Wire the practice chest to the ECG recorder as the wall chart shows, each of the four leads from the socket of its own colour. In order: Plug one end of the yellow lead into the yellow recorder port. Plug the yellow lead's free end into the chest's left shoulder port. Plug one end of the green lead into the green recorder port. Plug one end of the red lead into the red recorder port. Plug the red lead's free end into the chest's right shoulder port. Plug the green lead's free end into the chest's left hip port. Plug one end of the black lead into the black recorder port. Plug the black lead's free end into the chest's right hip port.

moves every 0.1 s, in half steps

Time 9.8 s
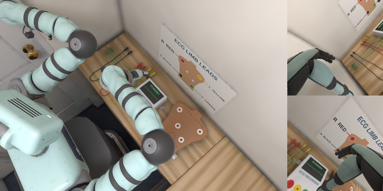C569 R483701339500600500583500556081t513490603i518589604m503590605e501640263 L402679390500600500417500444080t513510603i518411604m503411605e443638345

R499496498 L498496497
R498490497e494488499 L498490497
R497476495e485464495 L498476497e498490497
R497458495502500499500e477444493 L497460495502500499500e496476493
R497448495e474434493 L496450493e495468492
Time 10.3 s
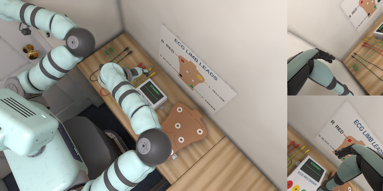C569 R483695339500600500583500556081t513490603i518589604m503590605e497632261 L402672389500600500417500444080t513510603i518411604m503411605e442634344

R498442497e474432493 L497442495e496466490
R499450498e478442495 L498450497e499472494
R502458499e482450497 L502456499e499474494
R503462498e485454498 L503460501e499474494
R502464499e485454498 L503464501e500478496
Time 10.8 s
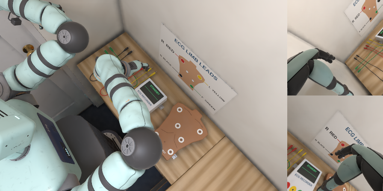C569 R483682339500600500583500556081t513490603i518589604m503590605e491615260 L402660390500600500417500444080t513510603i518411604m503411605e440625341

R501474497e488460503 L502474499e502486499
R501490497500500500500e490478506 L501488497500500500500
Re498496501
hold
hold
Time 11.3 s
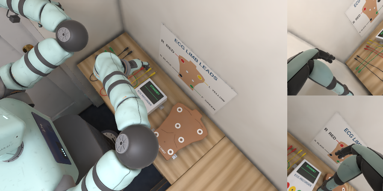C569 R483681339500600500583500556081t513490603i518589604m503590605e489610260 L402658390500600500417500444080t513510603i518411604m503411605e441623341

hold
B500499499
B502495490
B504487474
B506478458
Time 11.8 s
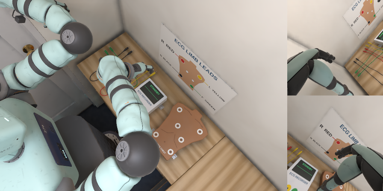C569 R489681333501600500586500551081t513490603i518589604m503590605e491610255 L410658388501600500414500449080t513510603i518411604m503411605e446622338

B508471446
B509467437
B509465433
B509465435
B508469442
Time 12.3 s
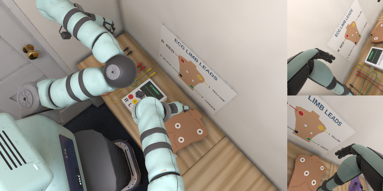C569 R519681294500600500596500530081t513490603i518589604m503590605e500610220 L456658366500600500404500471080t513510603i518411604m503411605e475622312

B507476453
B505483467
B503491483
hold
hold
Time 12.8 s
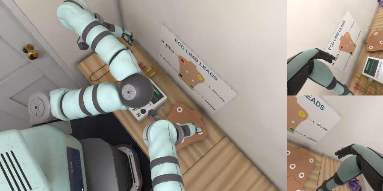C569 R525681280500600500598500521081t513490603i518589604m503590605e502610205 L469658357500600500402500479080t513510603i518411604m503411605e487622298

hold
R498496499
hold
hold
hold
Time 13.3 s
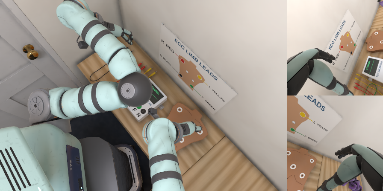C569 R525681280500600500598500521081t513490603i518589604m503590605e502610205 L469658357500600500402500479080t513510603i518411604m503411605e487622298

hold
hold
hold
Li499500500m500508500
Li497500500m500529494
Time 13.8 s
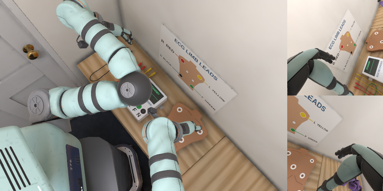C569 R525681281500600500598500521081t513490603i518589604m503590605e502610205 L468658357500600500402500479080t513510603i517411604m503415605e487622298

Li496500500m501547476
Li496500500m502542464
Lm502524467
hold
Lm500502493
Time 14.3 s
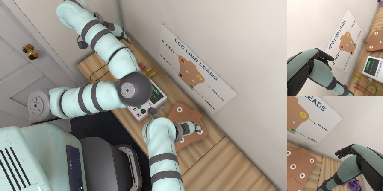C569 R525681280500600500598500521081t513490603i518589604m503590605e502610205 L468658357500600500402500479060t513510603i513412604m505463567e487622298

Lm500501495
hold
L496498499500498503500m500500497
L489502504502496507500
L480506510505494514500
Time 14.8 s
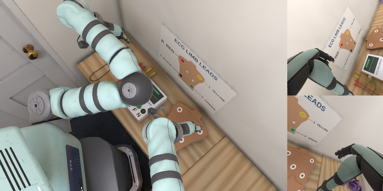C569 R525681280500600500598500521081t513490603i518589604m503590605e502610205 L467659358496600501403497476060t513511603i513412604m505463562e487624299

L472510514506492519500
L463512517508490526500
L453512523511486533500
L447510525512484538500
L439506525514482545500
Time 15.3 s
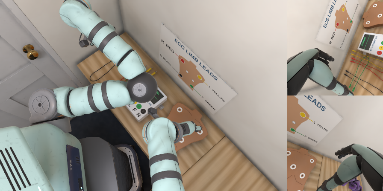C569 R525681280500600500598500521081t513490603i518589604m503590605e502610205 L454662365466594508412471463060t513511603i513412604m505463562e491637305

L433502523516480552500
L432494522519480559500
L430484518521480565500e492618541
L433472513522478571500e480626545
L441462509524478575500e467630545
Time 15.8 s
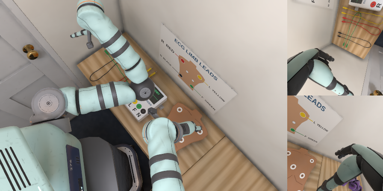C569 R525681280500600500598500521081t513490603i518589604m503590605e502610205 L434657371417555511451437440060t513511603i513412604m505463562e490665316

L454454501528482580500
L472448494529484586500
L489442487530486591500
L501436481528488600500
L510426480521486613500
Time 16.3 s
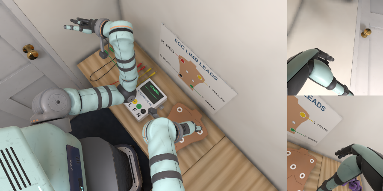C569 R525681280500600500598500521081t513490603i518589604m503590605e502610205 L430639368405469502517443420060t513511603i513412604m505463562e471700326

L521408478515480631500
L543392472509468643500
L572394466506454646500e341542571
L605416463509446643500e345516565
L632452459515442638500e350494561
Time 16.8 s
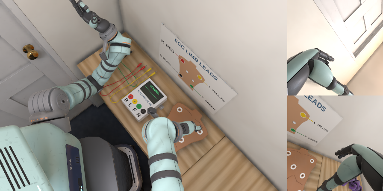C569 R525681281500600500598500521081t513490603i518589604m503590605e502610205 L454612360511403480577521440060t513511603i513412604m505463562e431717343

L651496460526438633500
L653544464535440628500
L644588470543444624500e374446543
L624626477549450618500e383434541
L592652483554458612500e398426534
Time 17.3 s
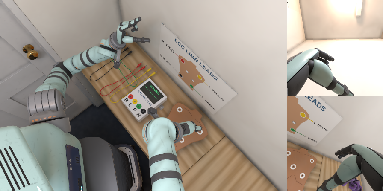C569 R525681281500600500598500521081t513490603i518589604m503590605e502610205 L495638353598483489517598496060t513511603i513413604m505463562e397706356

L560668490558468607500
L528674496560476601500e428418527
L498670499557484594500e445422521
L474658501555494588500e457424518
L455640507549500578500e468426516
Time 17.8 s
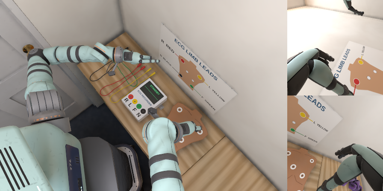C569 R525680280500600500598500521081t513490603i518589604m503590605e502610205 L497688354575563519435564541060t513511603i513413604m505463562e379687361

L444622508545504570500e477432515
L440602508538506563500e488440513
L440580508532508554500e493450510
L446560505525508543500e496456509
L455542504519506534500e497466508
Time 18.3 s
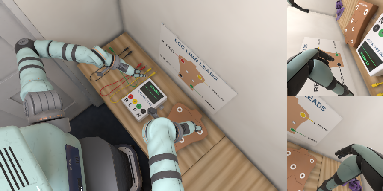C569 R525681280500600500598500521081t513490603i518589604m503590605e502610205 L480713357539583539419510558060t513511603i513412604m505463562e374672364

L466528502512506524500e499478504
L480514500507504515500e500490503
Le503496502
hold
hold
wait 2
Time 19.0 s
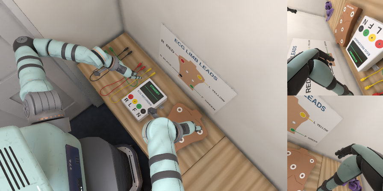C569 R525681280500600500598500521081t513490603i518589604m503590605e502610205 L477716358532585542420500560060t513511603i513412604m505463562e374669364

hold
L498494496
L496492495
L498494496
hold
hold
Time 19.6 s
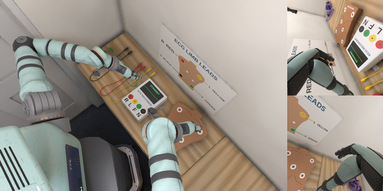C569 R525681280500600500598500521081t513490603i518589604m503590605e502610205 L477716358532585542420500560060t513511603i513412604m505463562e374669364

R495512506501492498500 L511508506t500497501i500503501
R493530517501482498500 L524520515t500492501i500508498
R493542527504472498500 L537530525t500489497i500512493
R492546531505466496500 L545540530t500488493i500512489
R491546528505466496500 L552554534t500489488i500510488
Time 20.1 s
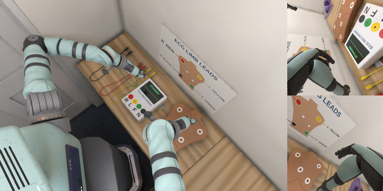C569 R524691287502600503590497543081t513490603i518589604m503590605e505616207 L486725364532585542420500560039t513497600i513428597m505463562e382672368

R489544524505464496500 L554568535t500490489i500510493
R488542523505464496500 L547574530503500500500t501489492i501510496
R489540524505464496500 L539574524t501489496i501509499e544566490
R489538524505464496500 L528568516t501491499e535560486
R491538523505464496500 L519560511t501491500i501505500e527546487
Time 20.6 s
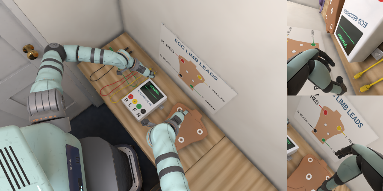C569 R521703295504600507570492571081t513490603i518589604m503590605e509627208 L497745372532585543420500560017t514482591i514441592m505463562e395686367

R492538524505464496500 L514546508t500496500i500502499
R492538524505466496500 L509532504t500493497i502511495m500500498
R492538524505466496500 L503514502t499503499i500502500m501500500
R491540526505464496500 L498502499t500499500m500500501
R491542526505464496500 Lt500496499i500503500m500500501
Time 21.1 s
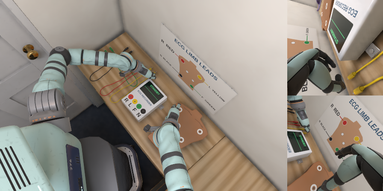C569 R520715303504599513542487590081t513490603i518589604m503590605e512639210 L499752373532585543420500560011t514478590i515445591m505464562e399692366

R491542526505464496500 Lt502485494i503514493m500500498
R490544527504466498500 Lt501500500i500500501m500499500
R490546527504468498500 L500496497t500504502i499494503m500500501
R492538524504474498500
R494526518502482497500
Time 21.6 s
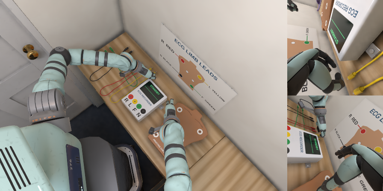C569 R518727311501599516514484598081t513490603i518589604m503590605e508645220 L499752373532585543420500560009t514476590i515445592m505463563e399692366

R496512509502490497500
hold
R498496496
hold
hold
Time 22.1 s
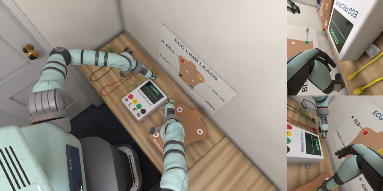C569 R518728312502598517511483598081t513490603i518589604m503590605e506644225 L499752373532585543420500560010t514476590i515445592m505464563e399692366

hold
hold
L502520507500506500500t500503500i499497500
L509544514500512500500
L514552515500512500500
L512550514500510500500
